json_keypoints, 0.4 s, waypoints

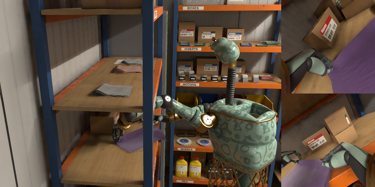R 348 306 1203, -24 95 -21, 97 24 -3, 0, tips 13 32 105, 17 43 106, 5 42 107. L 317 555 1198, 5 1 -100, -99 -12 -5, 0, tips 12 -38 102, 18 -48 105, 4 -48 104. Camera -743 1250 1856, 74 -59 -31, -62 -78 -1
{"right": {"points": [376.9, 192.3, 1227.6, 338.3, 303.6, 1202.9, 357.7, 308.4, 1202.3], "thumb": [13.1, 32.0, 105.2], "index": [17.1, 43.0, 105.7], "middle": [4.9, 41.8, 107.3]}, "left": {"points": [311.4, 553.9, 1318.0, 307.6, 553.5, 1197.7, 327.4, 555.9, 1198.7], "thumb": [12.3, -37.6, 102.4], "index": [17.6, -47.7, 105.1], "middle": [4.0, -47.9, 103.8]}}

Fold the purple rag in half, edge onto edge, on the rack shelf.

{"right": {"points": [376.9, 192.3, 1227.7, 330.3, 301.7, 1203.1, 365.6, 310.5, 1202.2], "thumb": [12.6, 24.2, 103.8], "index": [17.6, 54.3, 105.8], "middle": [2.9, 54.3, 104.5]}, "left": {"points": [311.5, 554.1, 1317.9, 307.6, 553.7, 1197.5, 327.4, 556.1, 1198.5], "thumb": [14.7, -51.8, 95.9], "index": [16.7, -34.1, 99.2], "middle": [3.7, -45.0, 102.3]}}
